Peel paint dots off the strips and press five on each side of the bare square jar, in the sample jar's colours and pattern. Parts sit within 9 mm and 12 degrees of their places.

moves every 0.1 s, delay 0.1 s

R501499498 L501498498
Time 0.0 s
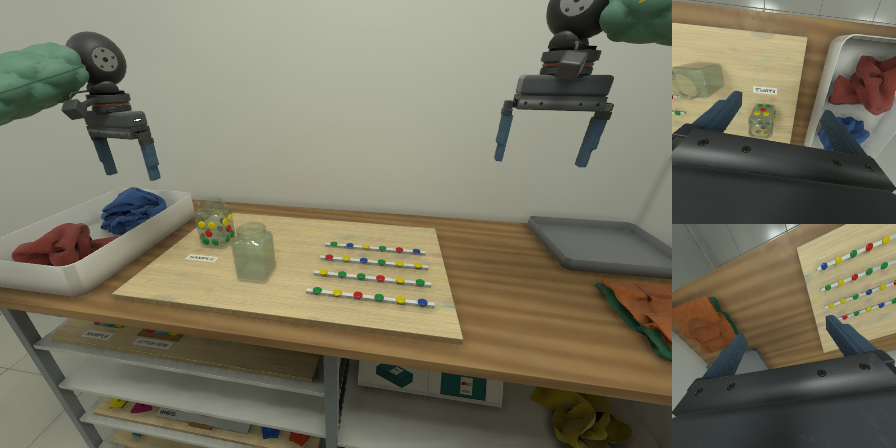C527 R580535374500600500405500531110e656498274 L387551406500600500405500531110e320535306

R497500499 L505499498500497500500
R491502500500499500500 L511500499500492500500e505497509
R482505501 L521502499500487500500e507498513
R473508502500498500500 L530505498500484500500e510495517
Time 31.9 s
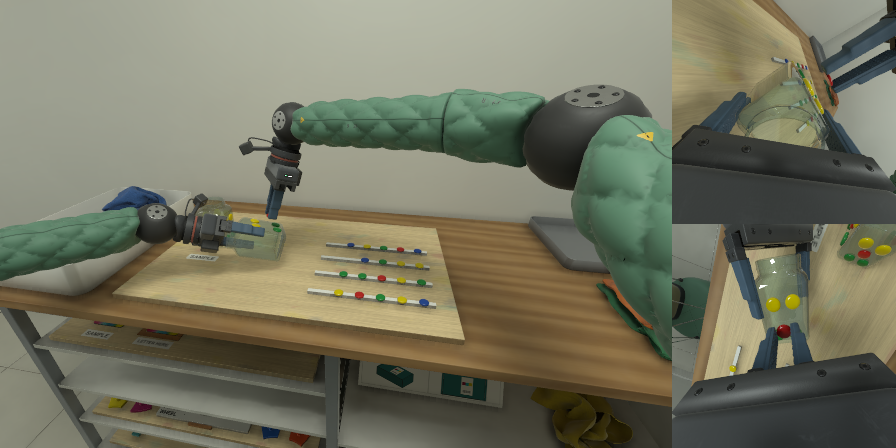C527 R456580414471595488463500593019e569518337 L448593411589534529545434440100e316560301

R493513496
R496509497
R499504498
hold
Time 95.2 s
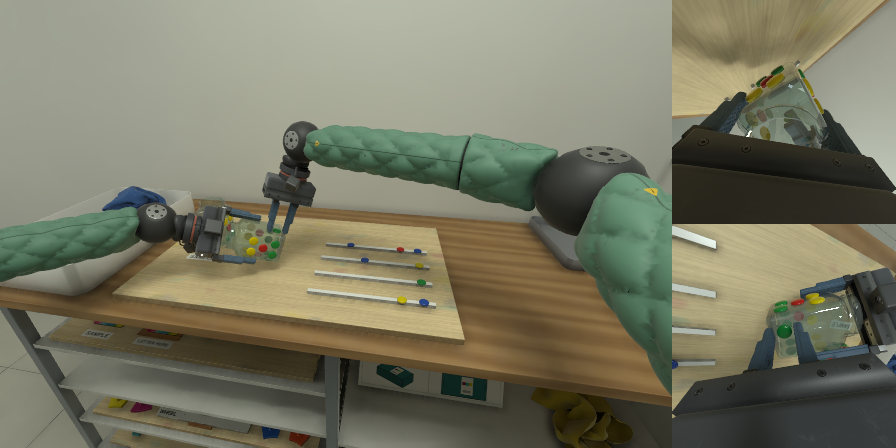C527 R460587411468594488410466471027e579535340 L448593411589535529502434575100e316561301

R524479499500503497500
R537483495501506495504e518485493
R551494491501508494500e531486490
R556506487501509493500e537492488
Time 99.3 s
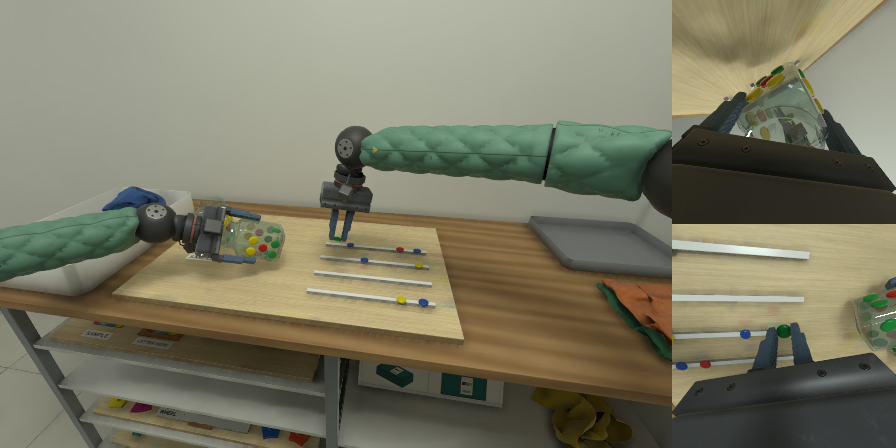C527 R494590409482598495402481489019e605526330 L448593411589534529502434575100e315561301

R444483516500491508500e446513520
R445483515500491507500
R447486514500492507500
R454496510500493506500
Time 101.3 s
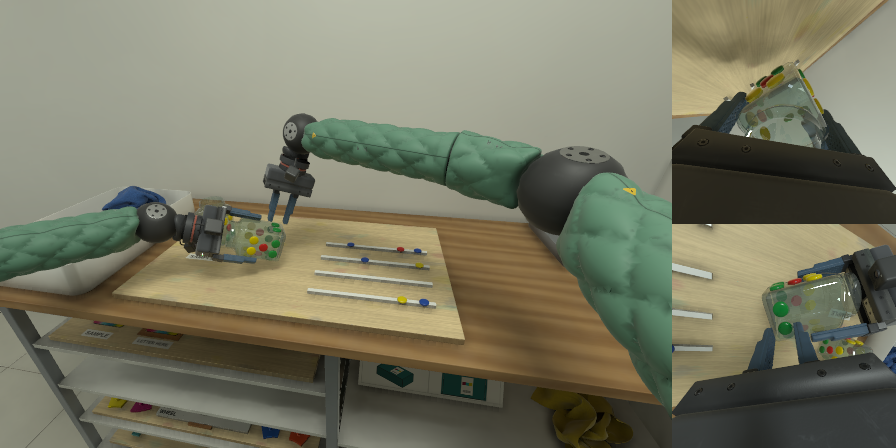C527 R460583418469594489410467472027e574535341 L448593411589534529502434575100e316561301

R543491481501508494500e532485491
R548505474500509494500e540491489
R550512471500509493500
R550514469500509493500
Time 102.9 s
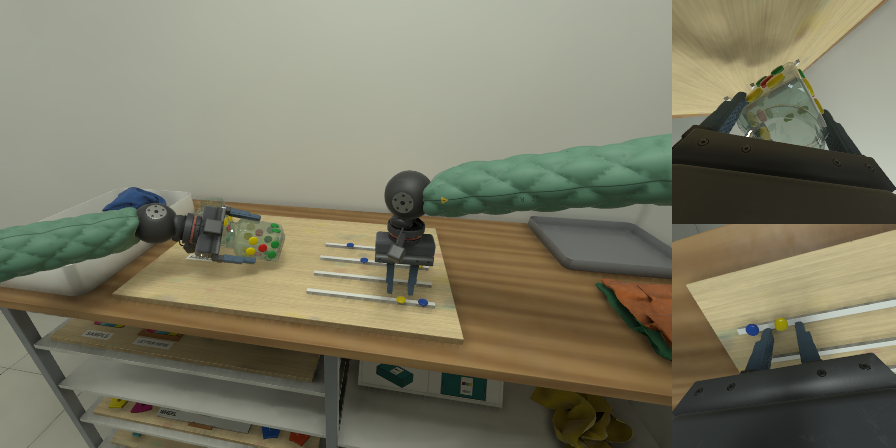C527 R530607377503600500401503517031e632518312 L448593412589534529502433575100e315561301

R501508498
hold
hold
hold
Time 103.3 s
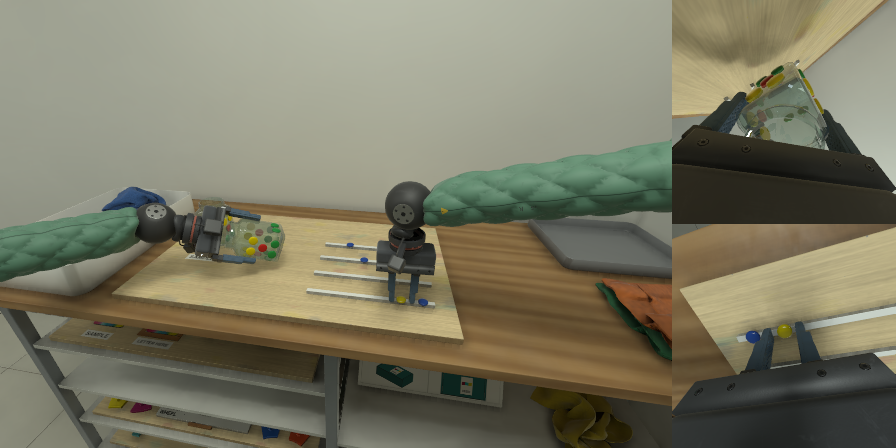C527 R531610377503600500402503518031e632519312 L448593412589534529502433575100e315561301

R500500499500500500469
hold
hold
hold
hold
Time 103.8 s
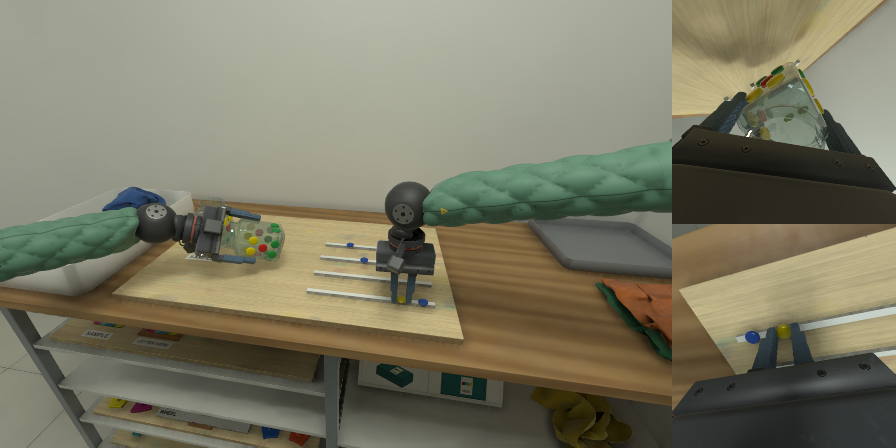C527 R531611377503600500402503518019e632519312 L448593412589534529502434575100e315561301

hold
hold
hold
R498491500
R493481502500499501500
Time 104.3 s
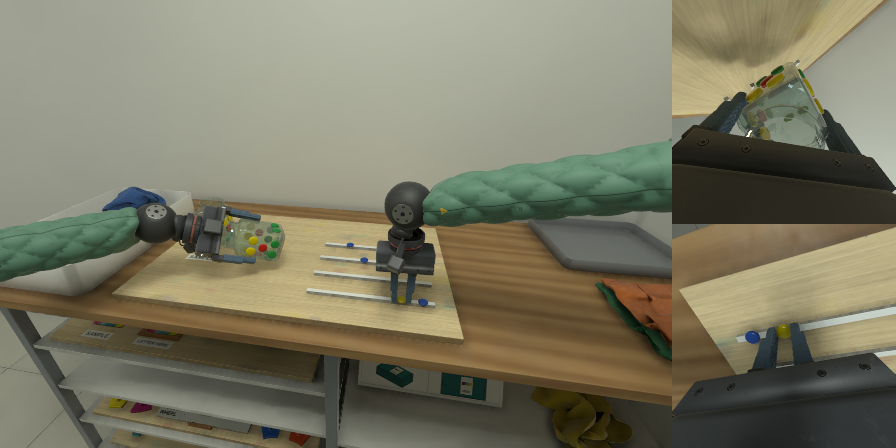C527 R531610377504600500402504518019e632519312 L448593412589534529502434575100e315561301

R478473508500496503500
R463472514499493505500e475501518
R453474519499491507500e467504524
R450476520500491508500e465507525
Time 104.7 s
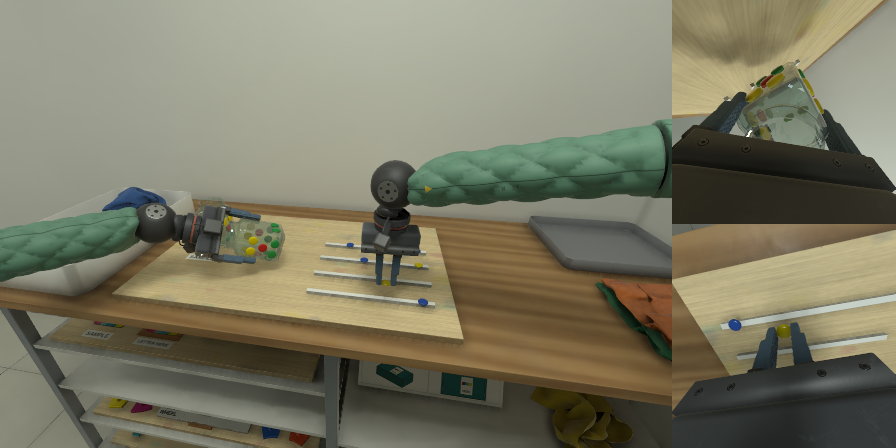C527 R520601381499600499401499511019e627517315 L447593412589534529502433575100e315561301

R449478520500491508500e464511525
R450479520500491507500e461512525
R449478521500491507500e459511524
R447477521500492508500
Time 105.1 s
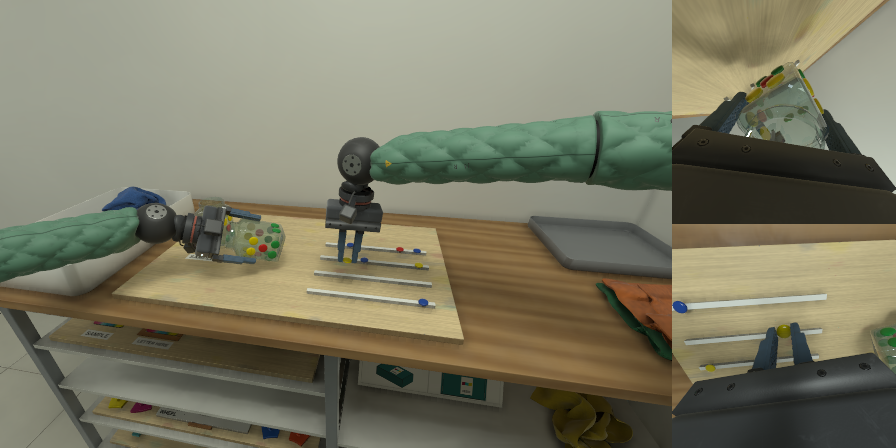C527 R499592390489599497401489498019e614519324 L448593411589534529502434575100e315561301

R448478520500492508500
R448479519500491508500
R448480519500491507500e451514520
R447482519500491507500e448514519
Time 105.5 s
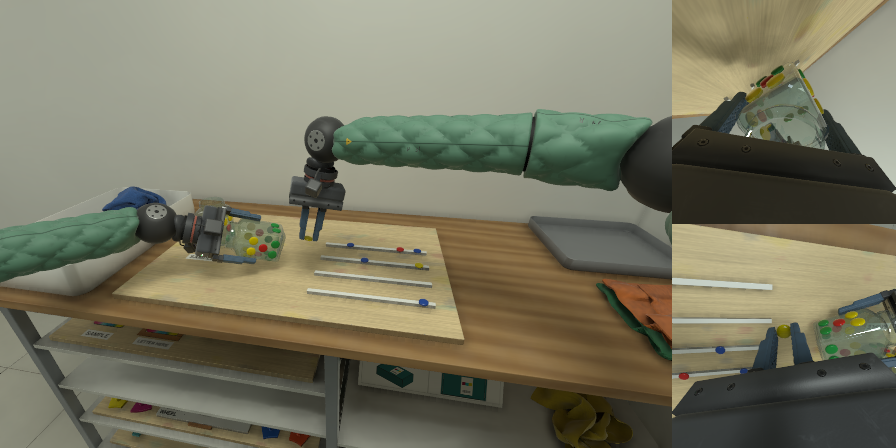C527 R478584399479598494403478486019e598523332 L448593411589534529502434575100e315561301

R445483518500491508500e445515518
R447486517500491508500
R456497512500493506500
R467507507500495505500
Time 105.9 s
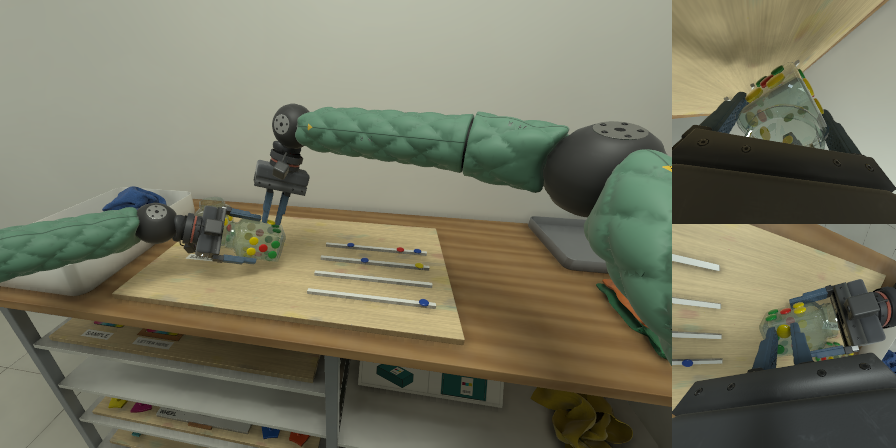C527 R456578407470595490409469474019e579527338 L448593411589534529502434575100e316561301

R482511501
R492510498
hold
R500501498
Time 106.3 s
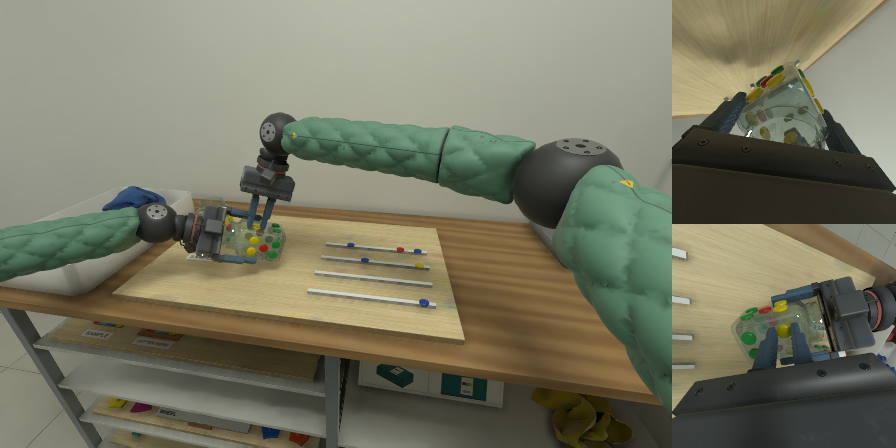C527 R449583407468594489410466471019e571533341 L448593411589535529502434575100e316561301

hold
hold
R500500499500500500510
R500500498500500500508
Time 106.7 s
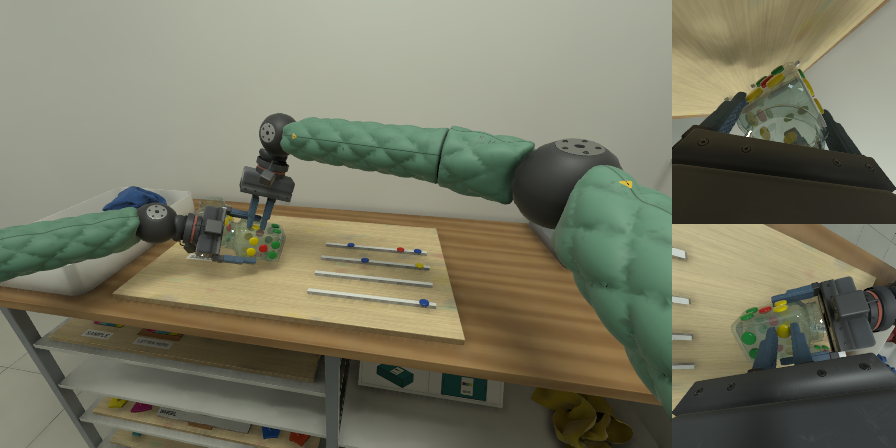C527 R449583408468594489410466471019e571533341 L448593411589535529502434575100e316561301

R500500498
hold
R501498498
R504491499
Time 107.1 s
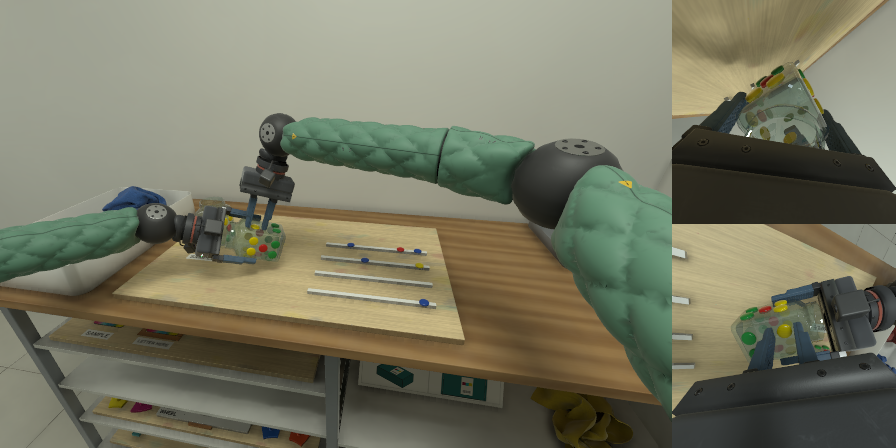C527 R449583408468594489410466471027e571533341 L448593411589534529502433575100e316561301

R510482500
R524479502500503498500
R538483502501505496504e516487495
R550496501501507494500
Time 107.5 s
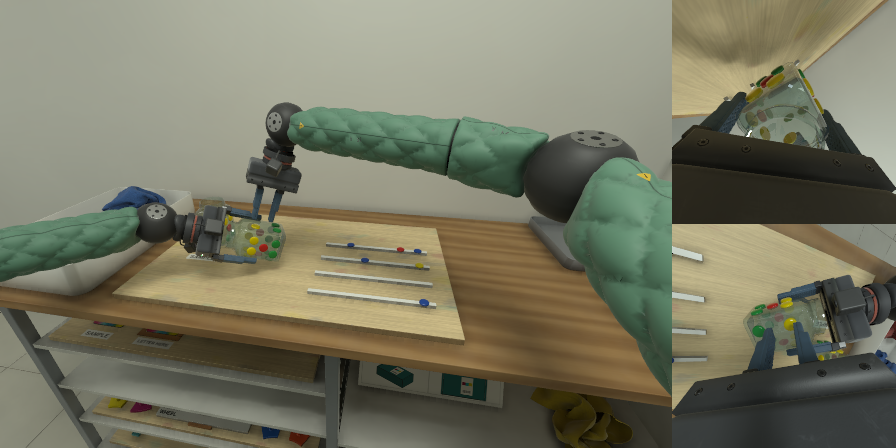C527 R455577408469595490409468474027e574530340 L448593411589534529502433575100e316561301

R556507500501508494500
R560516500500508494500
R560516499500508494500e534500491
R558515498500507493500
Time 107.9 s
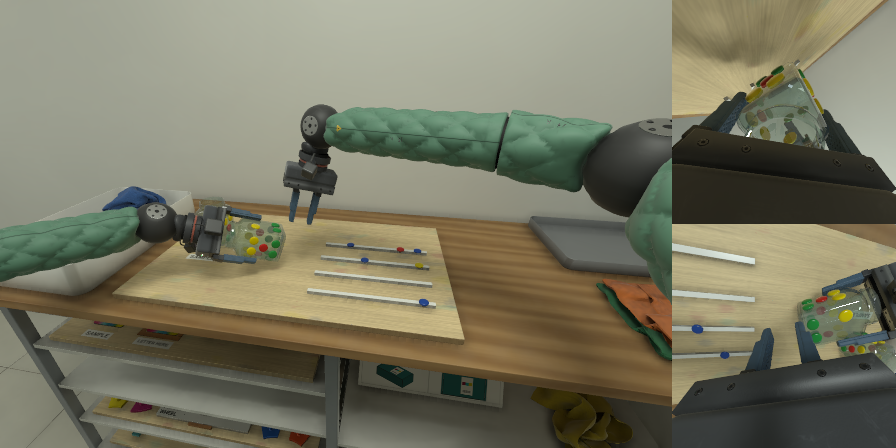C527 R477581409476597494405475483031e590526336 L448593411589534529502433575100e316561301

R559513498501508493500
R559513498501508493500
R560514499500508494500e528501489
R560514499500507494500
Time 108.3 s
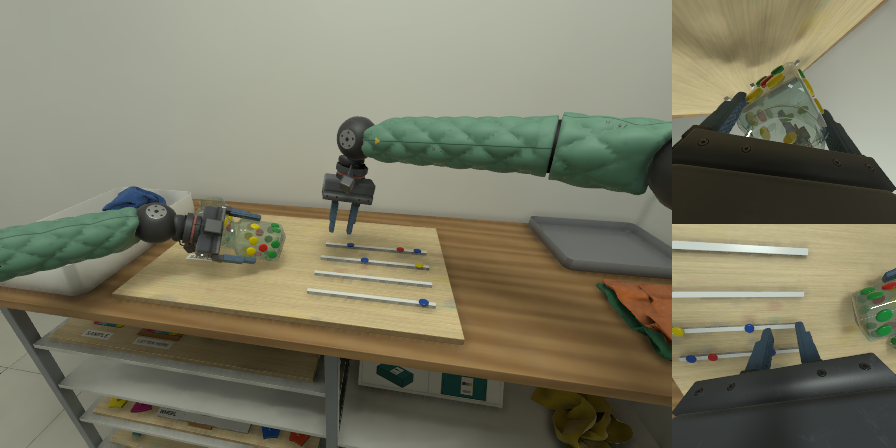C527 R504588409486599497401486496031e609524328 L448593411589534529502433575100e315561301

R559514499500507494500
R558513498501508493500
R559514498501508493500e524502487
R558515498501507494500e522502488
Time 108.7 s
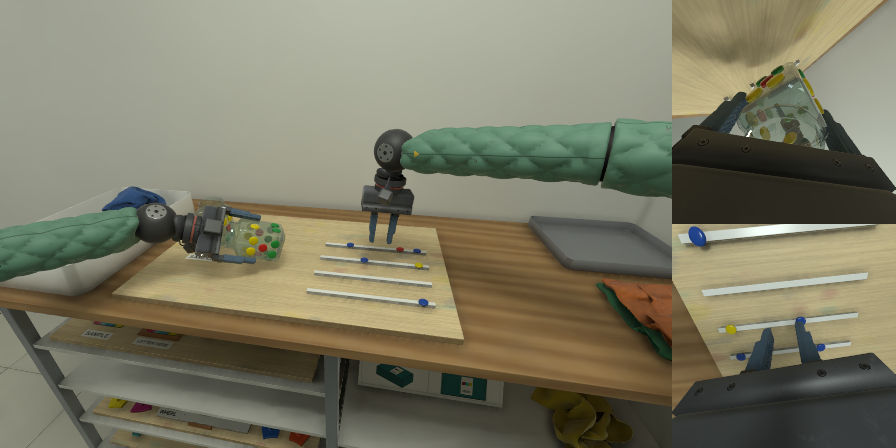C527 R525594409493600499400493505031e619524323 L448593411589534529502434575100e315561301

R555519498500508494500
R545527498500507494500
R532533498500506495500
R516528499501504497500
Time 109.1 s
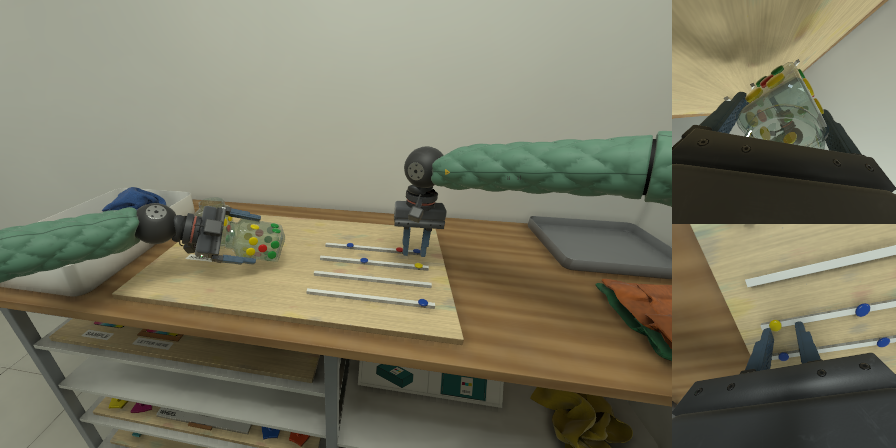C527 R545604408501600499401501515031e629525317 L448593412589534529502433575100e315561301

R506518499
R501508499500500499500
hold
hold
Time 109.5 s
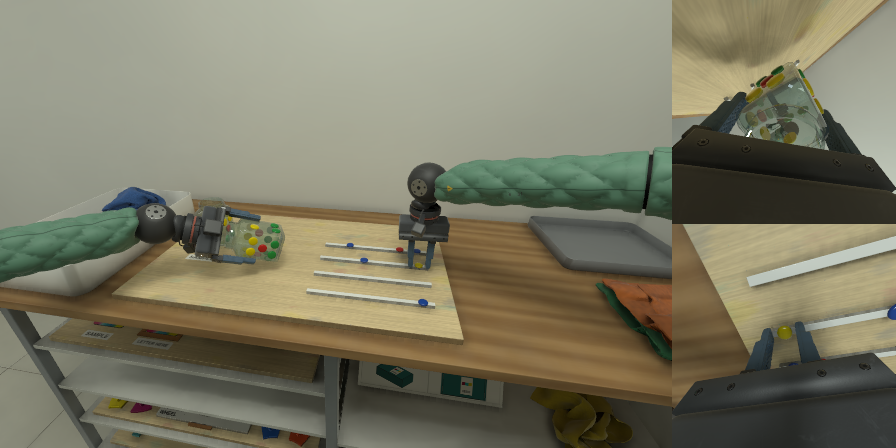C527 R548611408503600499402503517031e630528317 L447593411589534529502434575100e315561301

hold
R501500499500500500469
hold
hold
hold
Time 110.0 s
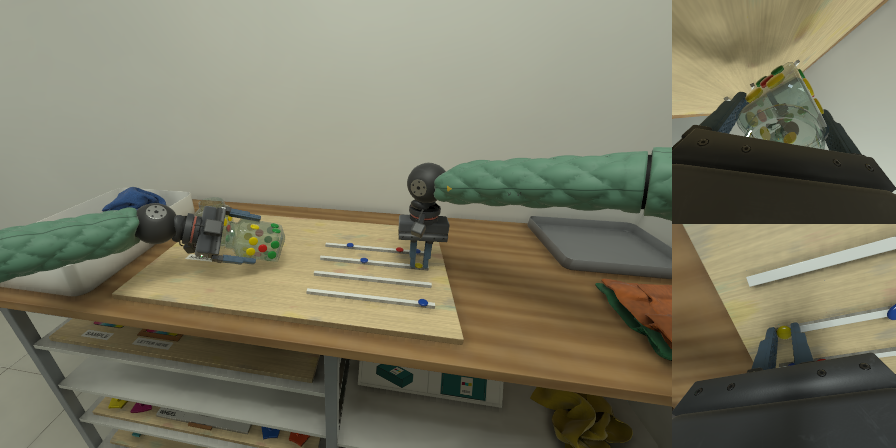C527 R548611409503600499402503517020e630528317 L448593412589534529502434575100e315561301

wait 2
R498491499
R492482499500499501500e490494505
R475474500500496503500
R459475501500494505500
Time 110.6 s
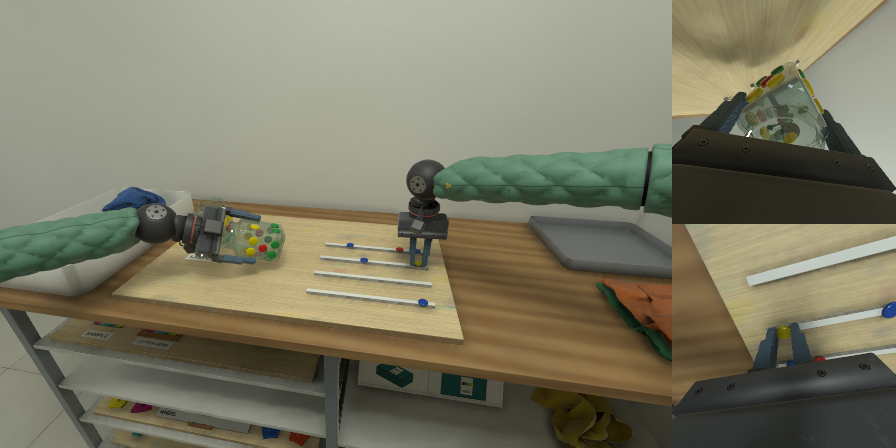C527 R547608409503600499402503517019e629527317 L448593411589534529502434575100e315561301

R448478502500493506500
R444481503500492506500e466504521
R442482503499492506500e462505522
R442482503499492507500e461506522
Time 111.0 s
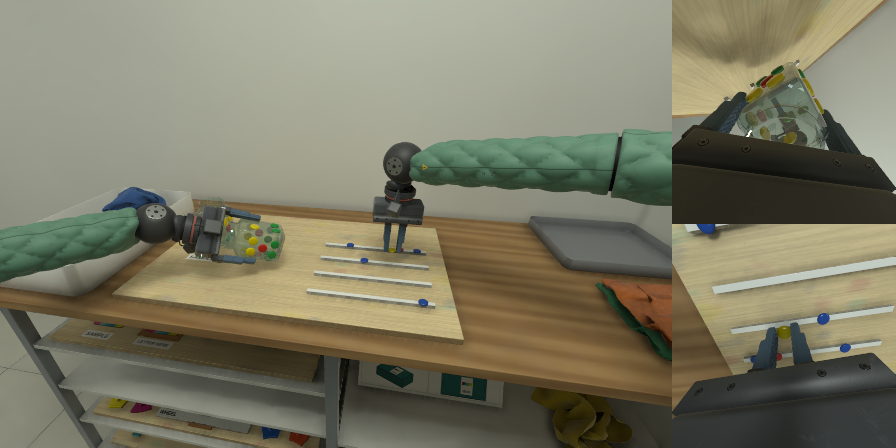C527 R527599410496600499400496507019e620525323 L448593411589534529502434575100e315561301

R442482502500492507500
R442482502500492507500
R443482502500492507500
R443482502500492507500e457508518
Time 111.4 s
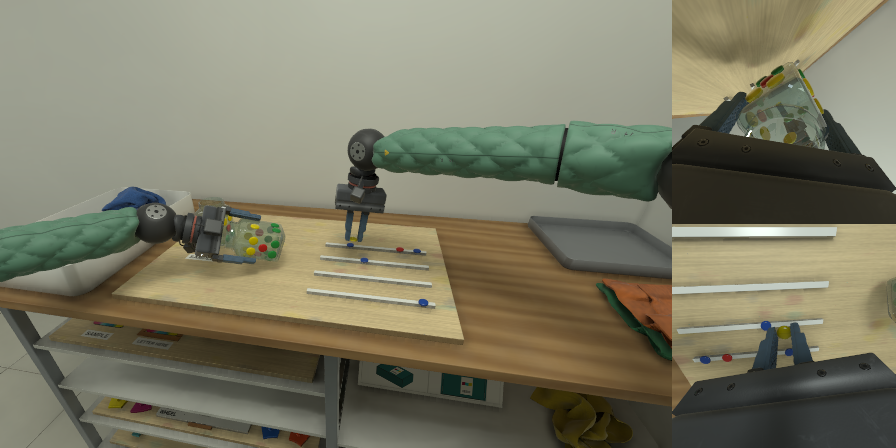C527 R503592412487599497401487496019e606526330 L448593411589534529502434575100e315561301

R444482502500493506500
R442481502500493506500
R444482502500492506500
R443481502500492507500
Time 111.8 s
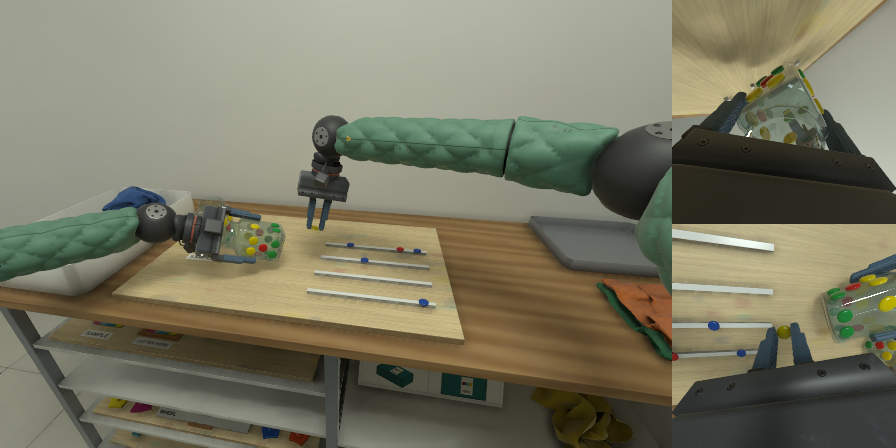C527 R480585413479598494403479486019e590527336 L448593411589534529502434575100e316561301

R444482502499492507500e447511512
R444484501500492507500e447510510
R453494499500494506500
R465506498500496504500
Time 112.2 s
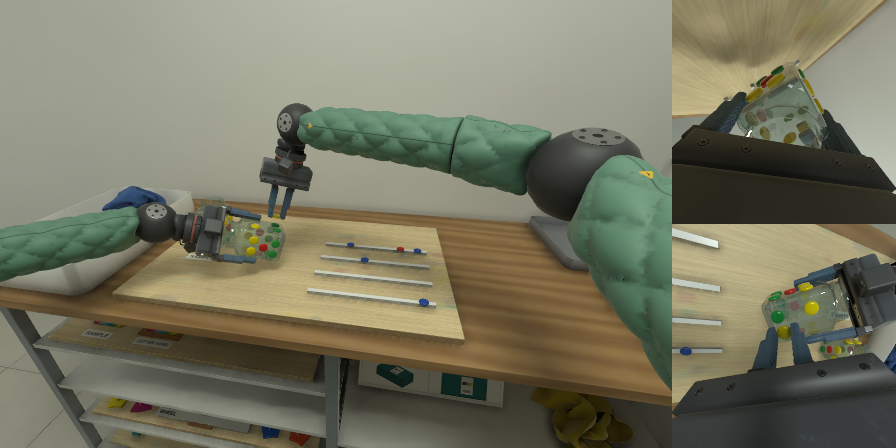C527 R457579414471595490408470475019e572530340 L448593411589534529502434575100e316561301

R481512497500497503500
R492510497
R499504498
hold
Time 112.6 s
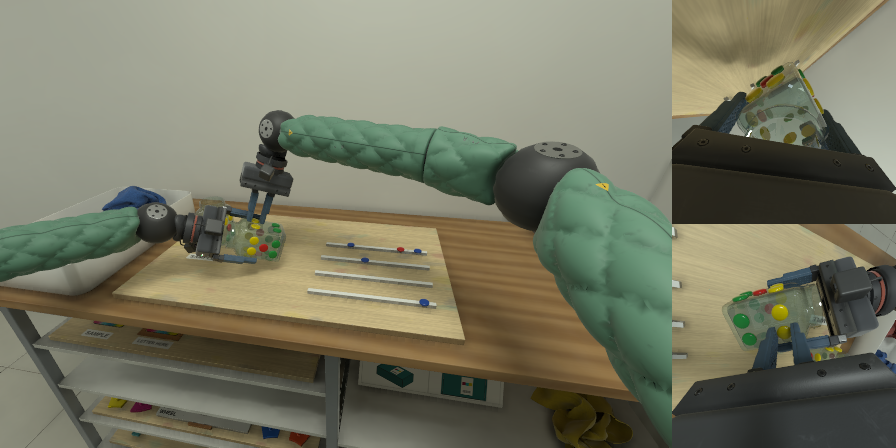C527 R447583414468594488411466471019e565534341 L448593411589534529502434575100e316561301

R500500498
hold
R500500498500500500510
R500500498500500500508
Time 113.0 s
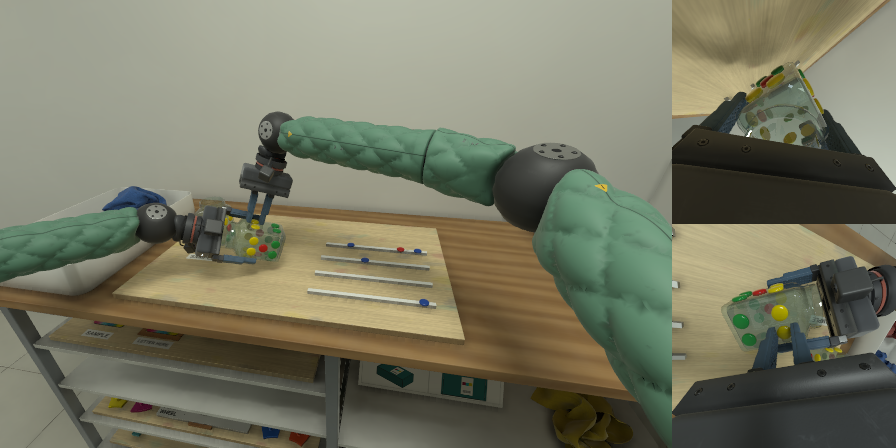C527 R447583414468594489411466471019e565534342 L448593411589535529502434575100e316561301

hold
hold
R501498499
R504491500500501500500
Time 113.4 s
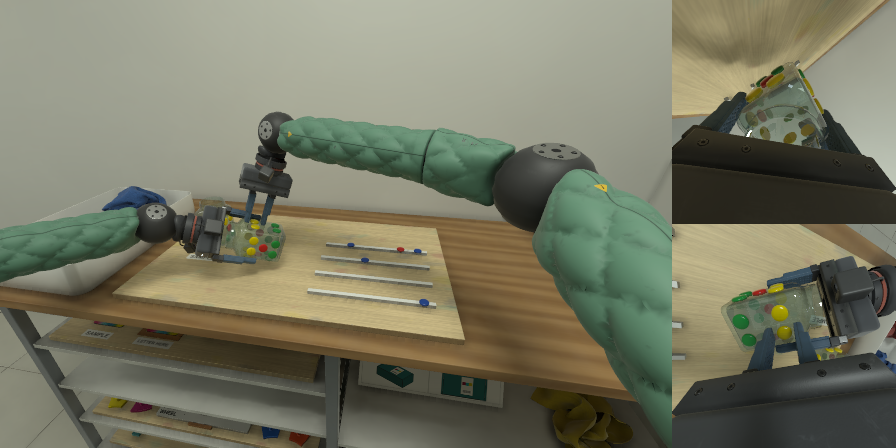C527 R447583414468594489411466471027e565534342 L448593411589534529502434575100e316561301

R510482501500501499500
R524479503500503498500
R537483505501505496504
R549496507501507494500e521493496
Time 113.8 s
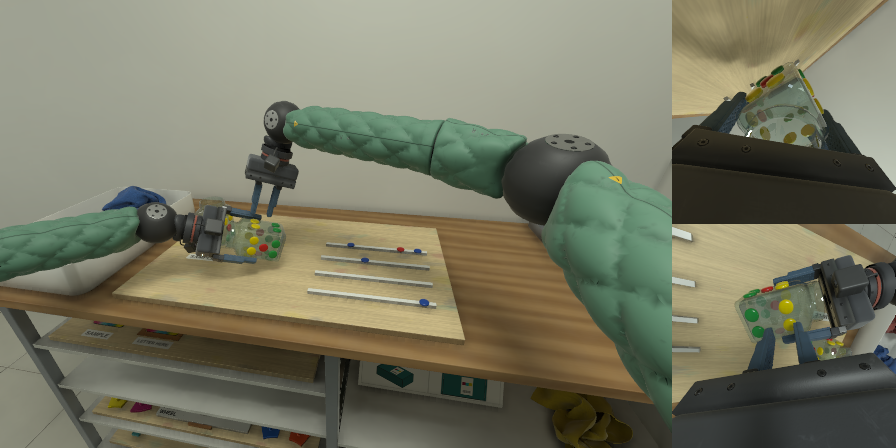C527 R455577416470595490409469474027e571530340 L448593411590534529502433575100e316561301

R554507508501508494500e525497496
R557513508500508494500e527501496
R559513508500508494500
R558511507500507494500
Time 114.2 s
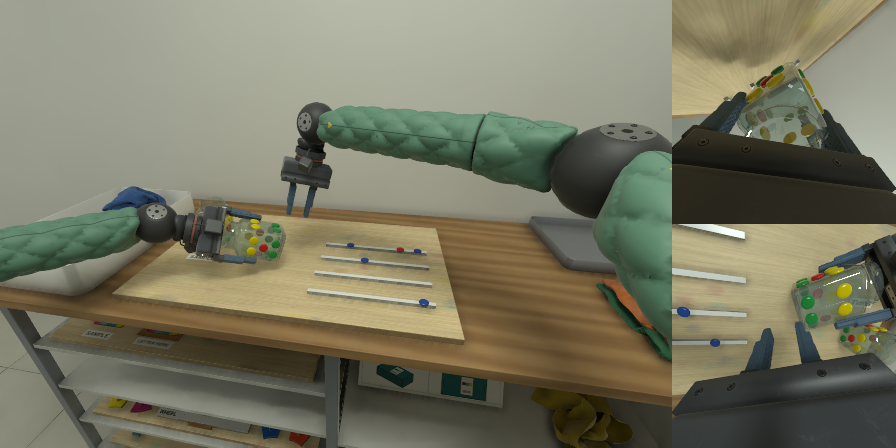C527 R475581419477597493404476483031e581528338 L448593411589534529502434575100e316561301

R559510507501508493500
R559510506501508493500
R559509507501508493500e522500493
R559509507500507494500e520500493
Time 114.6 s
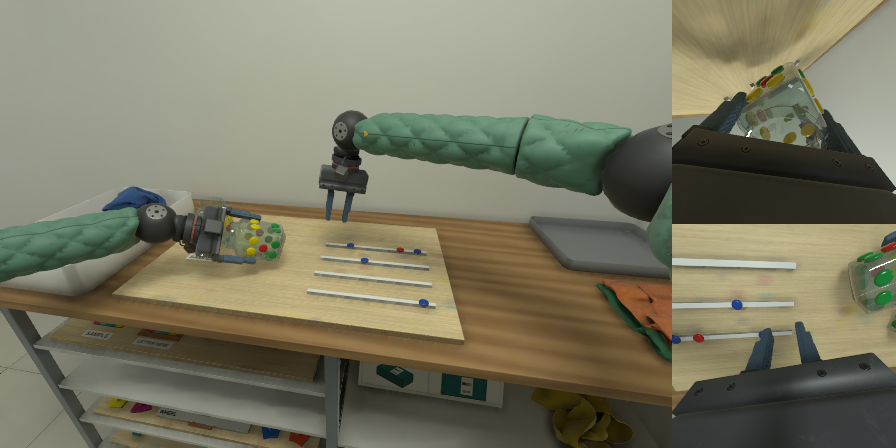C527 R499586422485599497401485494031e595527334 L448593411589534529502433575100e315561301

R559509507500507494500
R559510507501508494500
R558511507501508493500
R554519506501508493500
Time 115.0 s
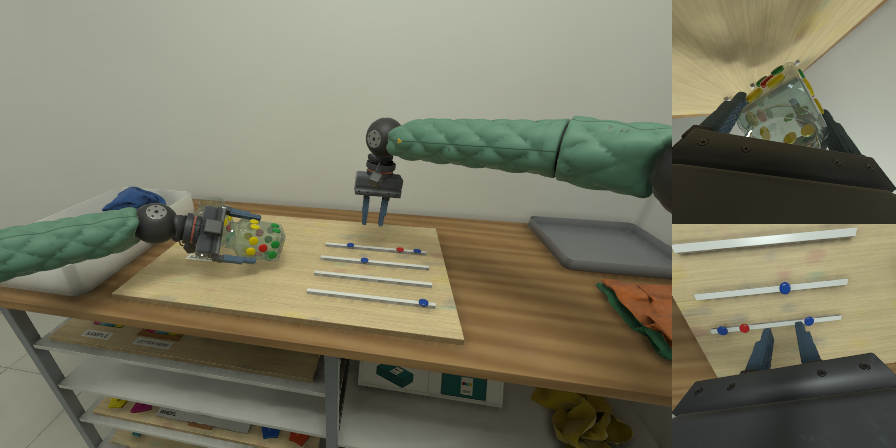C527 R522590426493600498400493505031e607526329 L448593411589534529502434575100e315561301

R546528505501508494500e509511499
R533537503500507494500
R519538501500506495500
R507532500
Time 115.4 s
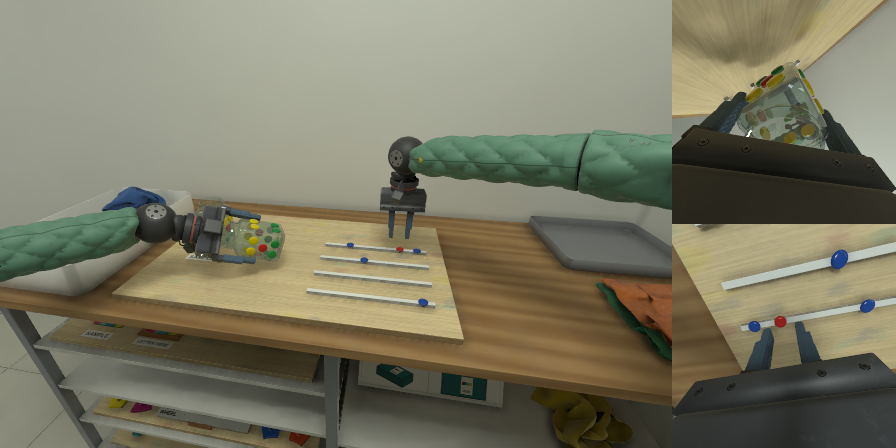C527 R539605428502600499401502516031e613530327 L448593411589534529502434575100e315561301

R503521499501501499500
R501507499
R501501498
hold
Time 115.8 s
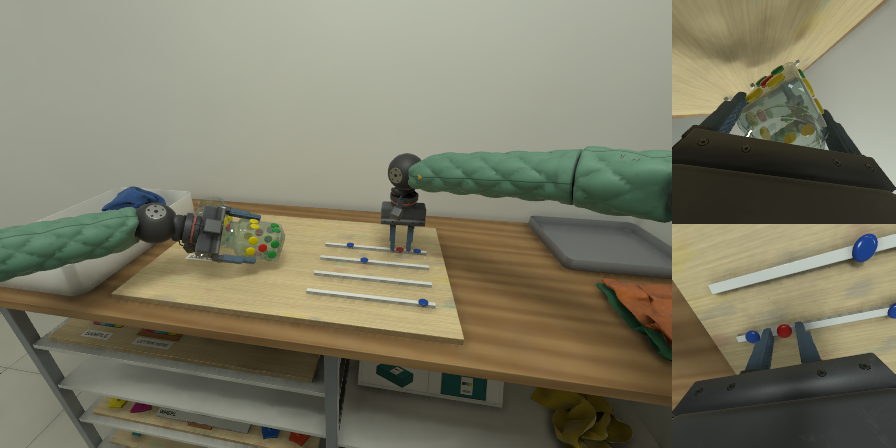C527 R540611428503600500402503517031e614532328 L448593411589534529502433575100e315561301

hold
R500500499500500499469
hold
hold
hold
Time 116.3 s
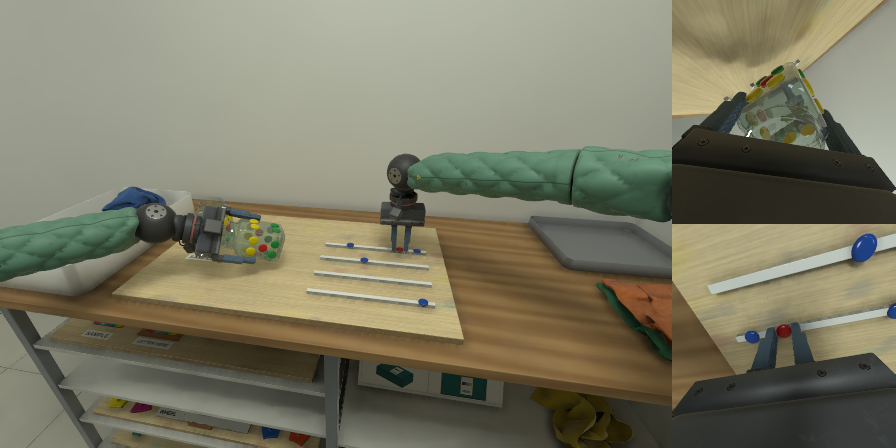C527 R540611428504600500402504517019e613532328 L448593411589534529502433575100e315561301

hold
R501500498
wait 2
R500490498499501501500
R499479498499502501500
R493463497498507502500
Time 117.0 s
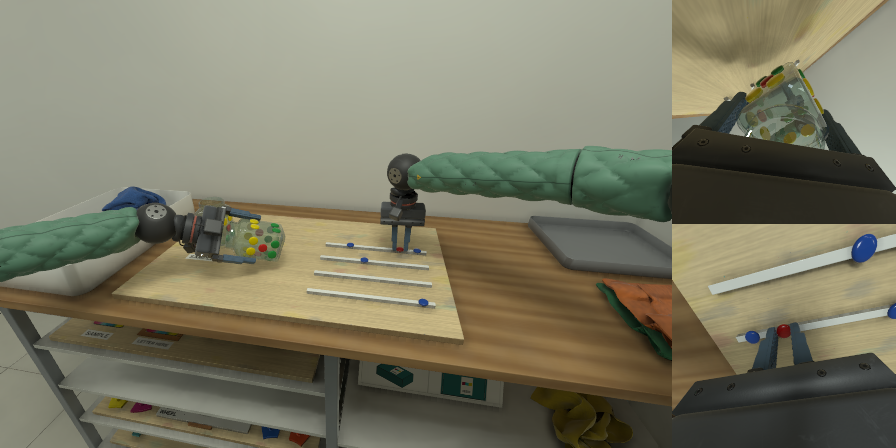C527 R540610428503600499402503518019e614532328 L448593411589534529502434575100e315561301

R484455495497513503500e483485504
R469458493496516504500e475487508
R456468491496517504500e470491510
R448480489496517504500e466498514
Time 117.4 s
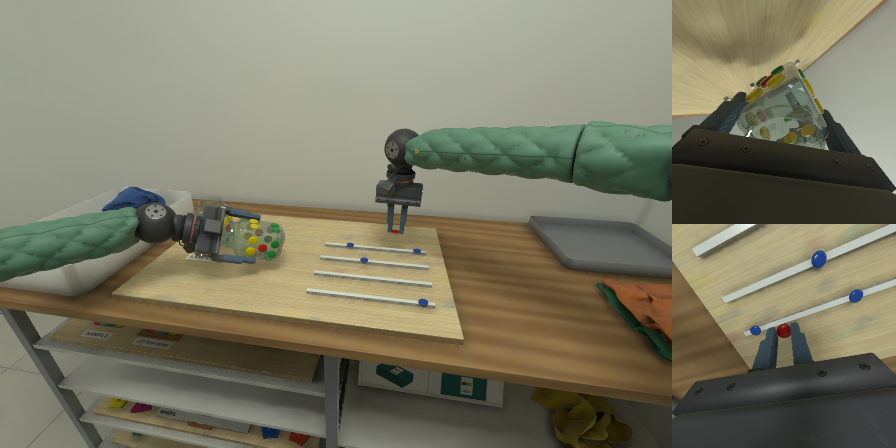C527 R531593426498600495406500535019e607524329 L448593411589534529502433575100e315561301

R445484489496518504500e465501514
R444487488496518505500e465502514
R443487488496518505500e464502513
R443486488496518505500e463502512
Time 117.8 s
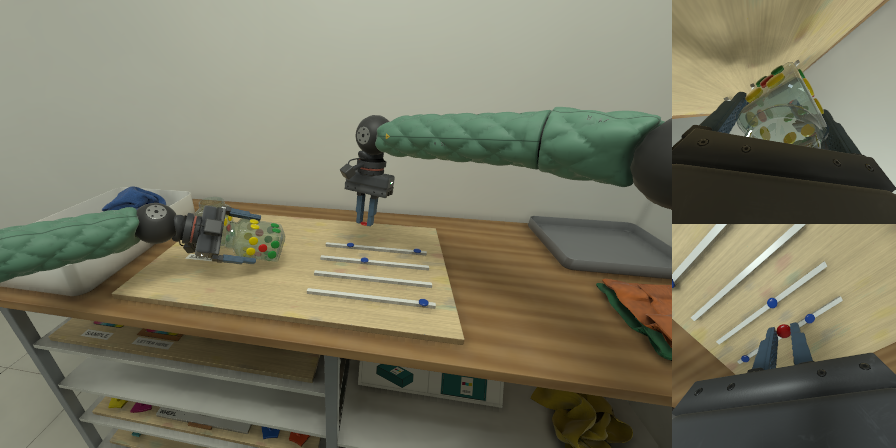C527 R508587422491599490418498558019e596521332 L448593411589534529502434575100e315561301

R443487489496518505500e462503512
R443487489496518505500
R445487489496517505500
R443487489496517505500
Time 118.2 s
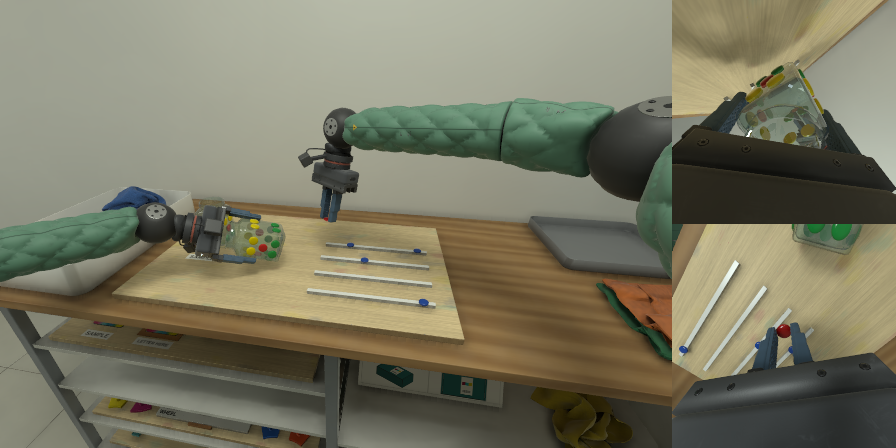C527 R488583419483598488433498575019e587520334 L448593411589534529502433575100e316561301

R445486490496518505500
R449488490496518504500e463501506
R454493490496517505500e467502505
R466505492497514504500e476509506
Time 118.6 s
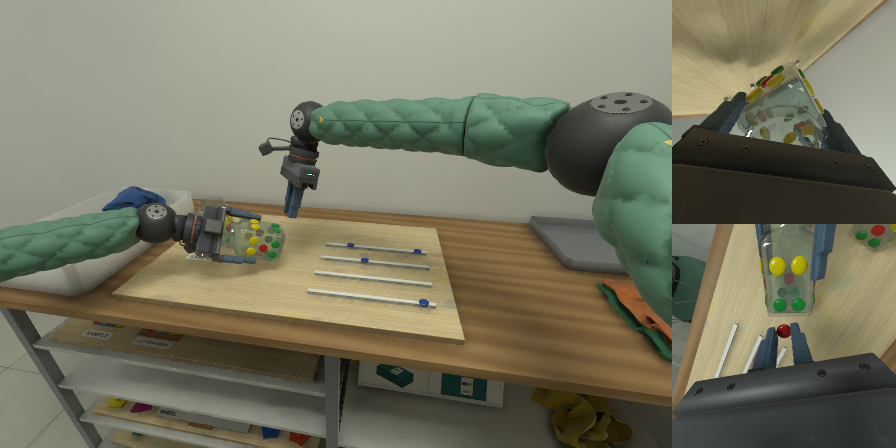C527 R463578415473595487457500590019e572518337 L448593411589534529502434575100e316561301

R476517493498510503500e483516507
R487519495499506502500
R494513497
R499505498
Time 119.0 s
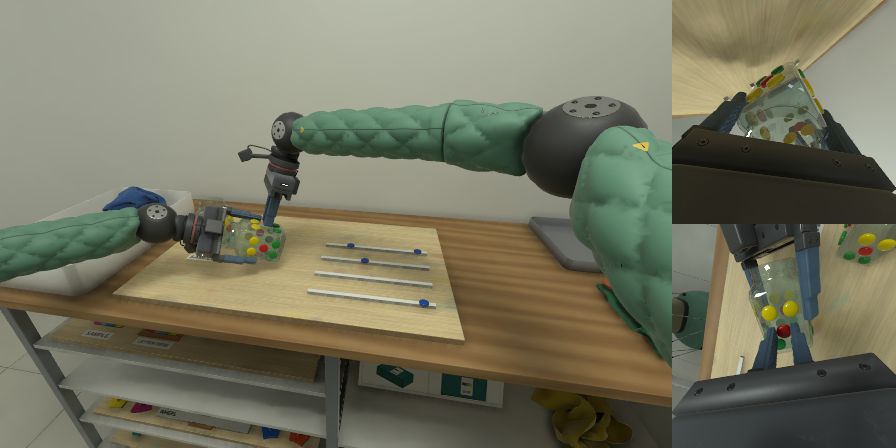C527 R454584413468594488469501595019e570521338 L448593411589534529502434575100e316561301

hold
R500500498
hold
R500500498501500500510
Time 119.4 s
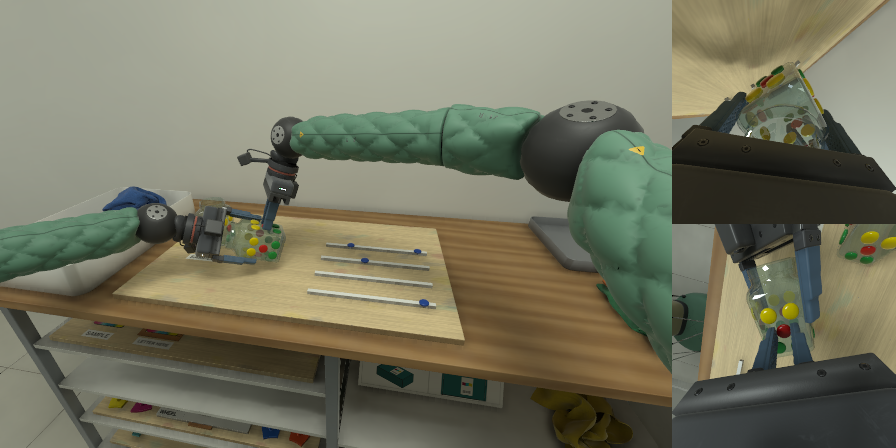C527 R453585413467594489469501595019e569522338 L448594411589535529502434575100e316561301

R500500498501500500508
hold
hold
R501499499
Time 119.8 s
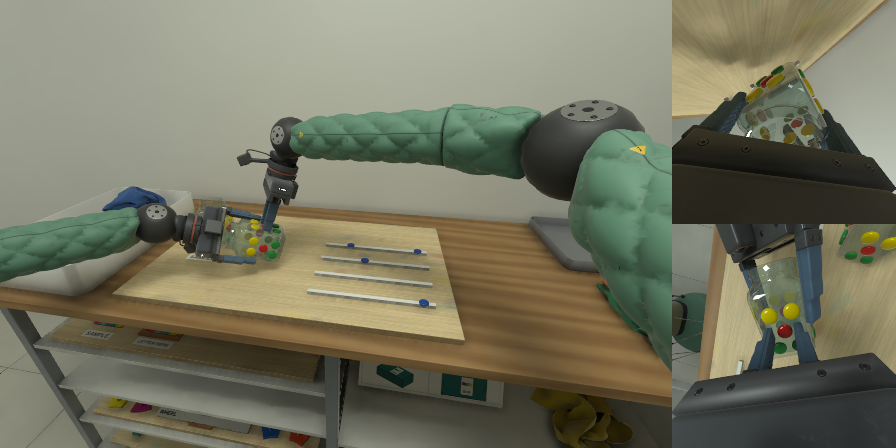C527 R453585413467594489469500595028e570521338 L448593411589535529502434575100e316561301

R503493500
R507486500500498499500
R518478499502492498500
R530475496504485497500 L500497498499499500500
R542478494506479496500 L500497498492497501500
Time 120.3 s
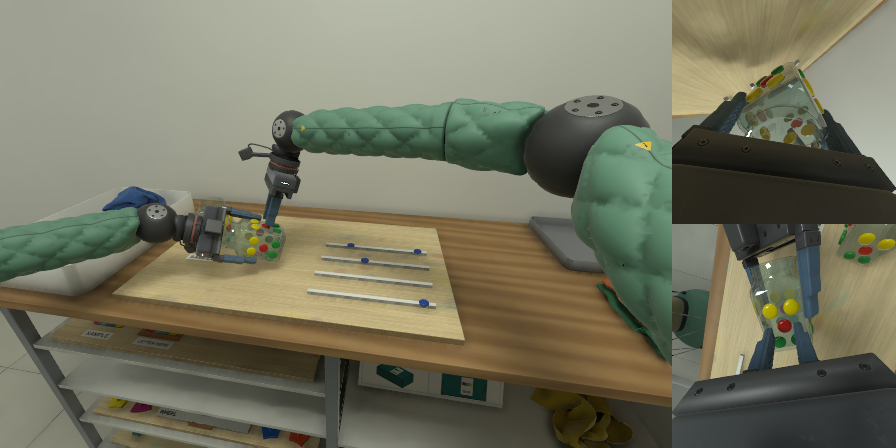C527 R456581413469594488465500594027e571520337 L448593411589534529502433575100e316561301

R547484491507474494500e518494495 L500497498484494502500
R551490490507472493500e522494493 L500497499476490503500
R549493490507472494500e523497494 L500497498473488504500
R550494490507472494500e526498493 L499495498471486505500
